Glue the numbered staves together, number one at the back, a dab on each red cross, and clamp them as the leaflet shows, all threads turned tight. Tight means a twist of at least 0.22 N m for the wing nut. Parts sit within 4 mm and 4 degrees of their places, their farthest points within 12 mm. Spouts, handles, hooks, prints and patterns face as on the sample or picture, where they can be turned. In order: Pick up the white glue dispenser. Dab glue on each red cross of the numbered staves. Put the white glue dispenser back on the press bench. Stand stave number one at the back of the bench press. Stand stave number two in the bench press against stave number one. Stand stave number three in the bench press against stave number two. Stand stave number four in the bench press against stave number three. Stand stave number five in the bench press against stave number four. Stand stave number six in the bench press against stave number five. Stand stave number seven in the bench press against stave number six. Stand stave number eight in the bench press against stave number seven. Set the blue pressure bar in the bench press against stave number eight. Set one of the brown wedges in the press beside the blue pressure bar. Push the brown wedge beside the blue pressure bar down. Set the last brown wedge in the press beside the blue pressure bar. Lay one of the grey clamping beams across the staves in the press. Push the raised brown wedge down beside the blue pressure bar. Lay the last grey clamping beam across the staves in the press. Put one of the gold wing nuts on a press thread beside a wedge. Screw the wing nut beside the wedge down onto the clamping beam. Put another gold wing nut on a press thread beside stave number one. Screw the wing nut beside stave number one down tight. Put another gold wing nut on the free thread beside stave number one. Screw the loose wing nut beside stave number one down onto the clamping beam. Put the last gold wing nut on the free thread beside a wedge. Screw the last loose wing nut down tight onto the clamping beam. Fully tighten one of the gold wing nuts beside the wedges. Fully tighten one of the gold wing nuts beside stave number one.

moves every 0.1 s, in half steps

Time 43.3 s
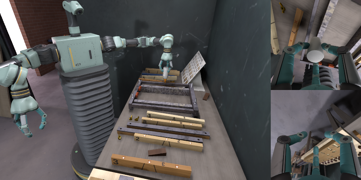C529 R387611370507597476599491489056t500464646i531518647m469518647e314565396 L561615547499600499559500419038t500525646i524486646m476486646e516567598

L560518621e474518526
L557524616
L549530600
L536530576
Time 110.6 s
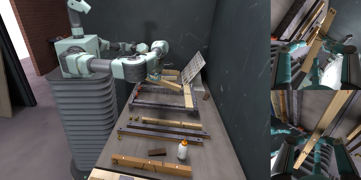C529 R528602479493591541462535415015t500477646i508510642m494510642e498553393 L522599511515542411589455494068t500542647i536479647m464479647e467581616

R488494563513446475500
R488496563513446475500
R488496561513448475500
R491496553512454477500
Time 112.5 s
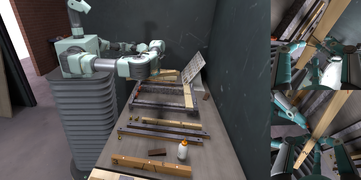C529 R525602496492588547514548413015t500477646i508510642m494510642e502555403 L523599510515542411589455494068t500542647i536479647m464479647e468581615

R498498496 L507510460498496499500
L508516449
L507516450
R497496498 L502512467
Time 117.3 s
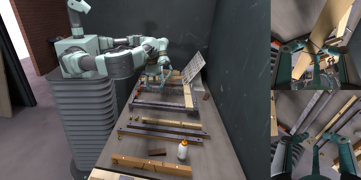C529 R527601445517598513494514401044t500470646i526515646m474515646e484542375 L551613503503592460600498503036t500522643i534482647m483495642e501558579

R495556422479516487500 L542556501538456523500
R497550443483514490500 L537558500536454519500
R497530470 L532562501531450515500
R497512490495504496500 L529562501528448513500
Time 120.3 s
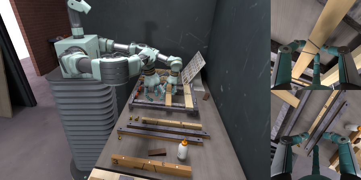C529 R527611433525597500485504401044t500470646i526515646m474515646e481545371 L564647505491600501567505574036t500522643i534482647m483494642e508571536

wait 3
L494494505
hold
hold
Lt500496498m512492496
hold
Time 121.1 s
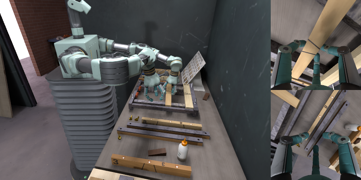C529 R527611433525597500485504401044t500470646i526515646m474515646e481545371 L564646505491600501567505574036t500522643i534482647m483494642e508570537

hold
Lt500498499i483509494m505499498
Lt500499500i497502500m501499500
Lt500501500i501500500m499499500
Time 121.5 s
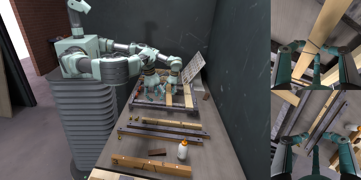C529 R527611433525597500485504401044t500470646i526515646m474515646e481545371 L564646505491600501567505574038t500522643i535481648m482494642e508570537

Lt500502500i502499500m498498500
Lt500504500i502499499m497497500
Lt500509501i504498499m492494502
Lt500515502i507495499m485489503
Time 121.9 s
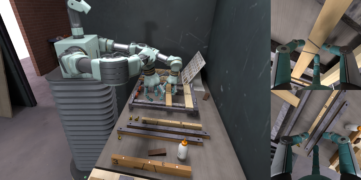C529 R527611433525597500485504401044t500470646i526515646m474515646e481545371 L564646505491600501567505574049t500529644i539479647m477490643e508570537

Lt500514503i504497500m486489504
Li500499500
Lt500504501i496502500m495495502
L495496504501500496500t500502500i495503500
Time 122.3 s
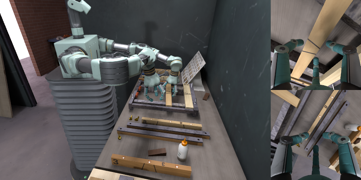C529 R527611433525597500485504401044t500470646i526515646m474515646e481545371 L564646505491600501567505574068t500541647i540478647m465480647e508570537

L492494504498500486500i496502500m498498500
L490490507495500476500
L487488508494500471500
L488486506492500467500
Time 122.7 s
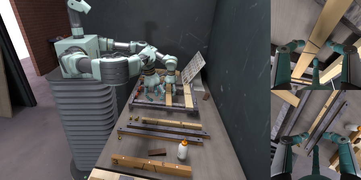C529 R527611433525597500485504401044t500470646i526515646m474515646e481545371 L563645506507600499568496574068t500542646i537479647m464479646e508568550

L488484503492500467500
L488484503490498466500
L489486502490498466500
L490488503492500467500
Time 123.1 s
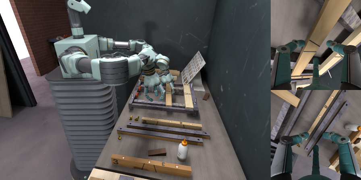C529 R527611433525597500485504401044t500470646i526515646m474515646e481545371 L562643506529595494565485575068t500542646i537479647m464479646e506568564

L508490499494500474500
L532494494495500484500
L550496489497500490500
L555496488499500492500
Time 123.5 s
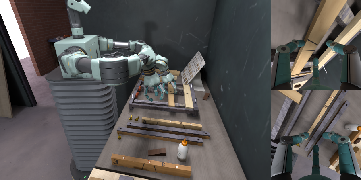C529 R527611433525597500485504401044t500470646i526515646m474515646e481545371 L569642504539592491563480575069t500542646i537478647m464479646e505569565

L557496487499500492500
L555494488499500492500i499501499
L555494488497500490500i498501499
L553494489497500490500
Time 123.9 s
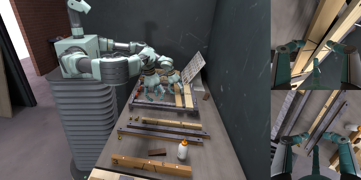C529 R527611433525597500485504401044t500470646i526515646m474515646e481545371 L580641502544589490562478575068t500542646i537479646m464479646e506571558

L543496492
L529496494
L518496496i499501500
L513496499
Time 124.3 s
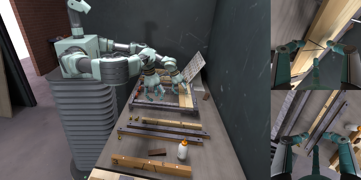C529 R527611433525597500485504401044t500470646i526515646m474515646e481545371 L586641500545589490562477575068t500542646i537479646m464479646e507572552

L507496500
L502496501
L489494505i496502500
L475492507
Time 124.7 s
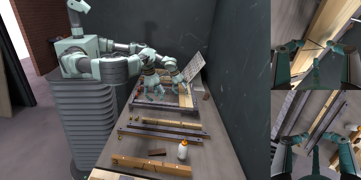C529 R527611433525597500485504401044t500470646i526515646m474515646e481545371 L586641501545589490562477575069t500542646i537479646m464479646e507572551

L474492508i495502500
Li499501500
Li501500500
L494496501
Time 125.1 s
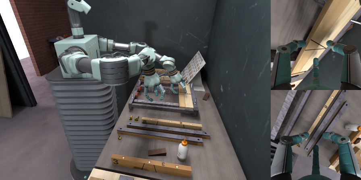C529 R527611433525597500485504401044t500470646i526515646m474515646e481545371 L584640501546588490562477575067t500542646i535480646m464479646e507572555

Li501499500
L497478500
L498430503e506454502
L498390503
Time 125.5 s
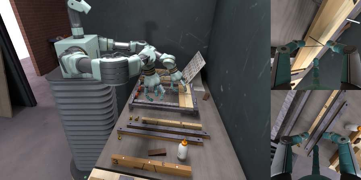C529 R527611433525597500485504401044t500470646i526515646m474515646e481545371 L584633501546588490562477575067t500542646i536479646m464479646e507569556

L496384502
L494414501
L496452502
hold
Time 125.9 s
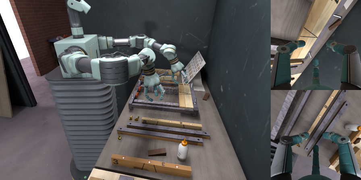C529 R527611433525597500485504401044t500470646i526515646m474515646e481545371 L584619501546588490562477575068t500542646i536479646m464479646e508557557

L499496502
hold
hold
B500502494
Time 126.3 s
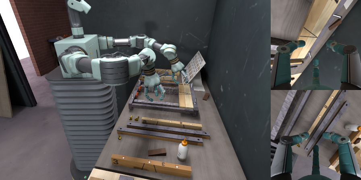C529 R527612433525597500485504401044t500470646i526515646m474515646e481545371 L584619501545589490562477575068t500542646i536479646m464479646e508557557

B500505480
B499508463
B499511449
B499514439
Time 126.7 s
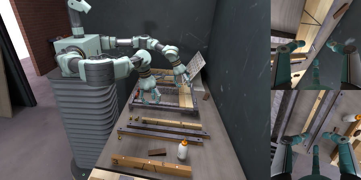C529 R519611423524597497473504404044t500470646i526515646m474515646e469545367 L584619483544589484570477567068t500542646i536479646m464479646e514557550

B499516432
B499516430
B499516433
B499514439
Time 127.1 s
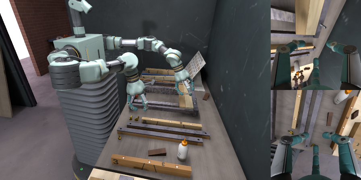C529 R503611408523597492454504411044t500470646i526515646m474515646e443545364 L579619455540589476582477552068t500542646i536479646m464479646e524557534

B499511450
B499508464
B499505480
hold
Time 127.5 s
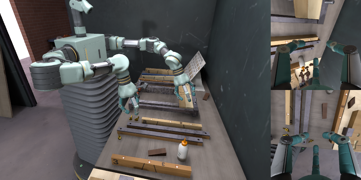C529 R495611403523597490446504416044t500470646i526515646m474515646e428545364 L575619442537589472587477544068t500542646i536479646m464479646e528557524

hold
hold
hold
hold
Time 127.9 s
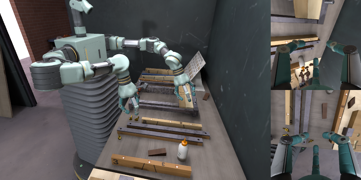C529 R495612403523597490446504416044t500470646i526515646m474515646e428545364 L575619442537589472587477544068t500542646i536479646m464479646e528557524

R507498483507528500500
R515498462514556498500
R523500448518576499500
R523502445518578499500
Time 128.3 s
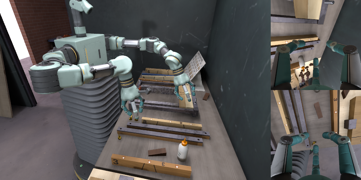C529 R499612396520598491421511440044t500470646i526515646m474515646e427548364 L575619442538588472587477544068t500542646i536479646m464479646e528557524

R523506448517578500500
R521510448517578500500
R521514451514578501500
R520518453514578501500
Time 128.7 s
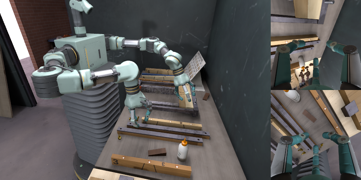C529 R503615385515599494402514489044t500470646i526515646m474515646e428552364 L575619442538588472587477544068t500542646i536479646m464479646e528557524

R520522455512578501500
R520526455512578501500
R519530457512578501500
R517534460512578501500
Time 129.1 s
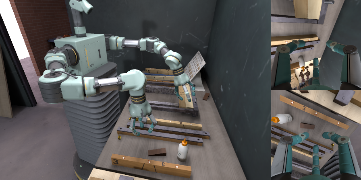C529 R507620376511599496409512540044t500470646i526515646m474515646e431557365 L575619442538588472587477544068t500542646i536479646m464479646e528557524

R516538465509578501500
R515540466508578503500
R514542468508578503500
R511544471508580503500
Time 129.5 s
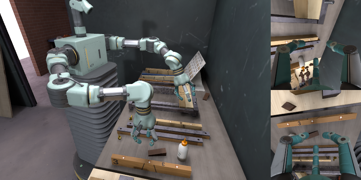C529 R510629370507600497441506580044t500470646i526515646m474515646e435563367 L575619442538588472587477544068t500542646i536479646m464479646e528557525

R512548474508580503500
R510550475506580505500
R510550480504578505500
R509550481504576505500
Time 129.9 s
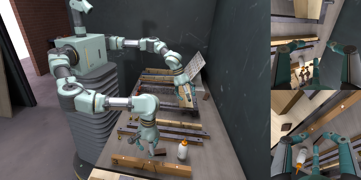C529 R512639365502600499489501599044t500470646i526515646m474515646e440570370 L575619442538588472587477544068t500542646i536479646m464479646e528557525

R507542488502568504500
R504534491502554504500
R501518496500532503500
hold
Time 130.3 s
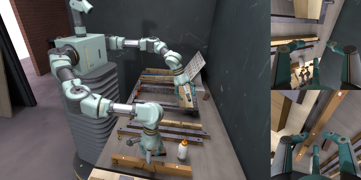C529 R513645362499600501520500598044t500470646i526515646m474515646e444574374 L575619442538589472587477544068t500542646i536479646m464479646e528557525

hold
R498496503498500499500
hold
hold
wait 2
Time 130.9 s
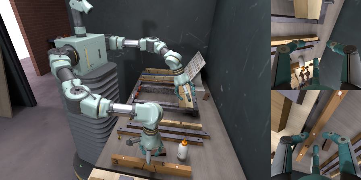C529 R513645362500600500520500598044t500470646i526515646m474515646e444575374 L575619442538589472587477544068t500542646i536479646m464479646e528557525

hold
R496496505
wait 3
R496514505
R496532505501500498500
R496544505
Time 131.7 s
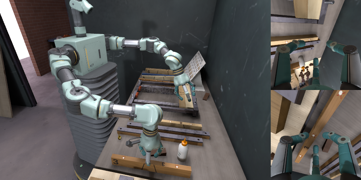C529 R513648363500600500520500598044t500470646i526515646m474515646e443576374 L575619442538588472587477544068t500542646i536479646m464479646e528557525

R498540503
R498524503
R498508503
hold
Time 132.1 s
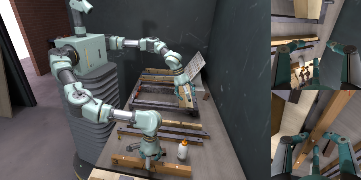C529 R513654363500600501520499598044t500470646i526515646m474515646e444580375 L575619442537589472587477544068t500542646i536479646m464479646e528557525

hold
hold
Rt500504500i496498500m504498500 Lt500508500i507496500m493496500
hold
Rt500504500 Lt500507500
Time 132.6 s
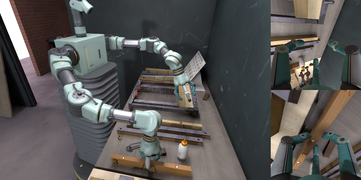C529 R513654363500600501520499598038t500473646i523514646m477513646e444580375 L575619442538588472587477544078t500547646i540477646m459476646e528557525

Rt500504500i496498500m504498500 Li503498500
Rt500504500i496498500
Rt500504500i496498500m503498500
Rt500499500i496498500m504498500
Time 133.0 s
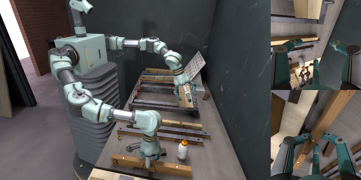C529 R513654363501600501520499598031t500476647i520512647m480512646e444580375 L575619442538588472587477544084t500550646i543475646m457475646e528557525

Ri501500500m504497500
Ri501500500m504497500
Rm504497500
Rm505497500
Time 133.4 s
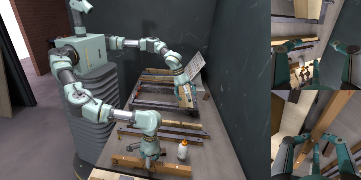C529 R513654363501600501520499598029t500474647i520512647m484510647e444580375 L575619442538588472587477544084t500550646i543475646m457475646e528557525

Rm505496500
Rm505496499
Rm506495499
Rm506495499
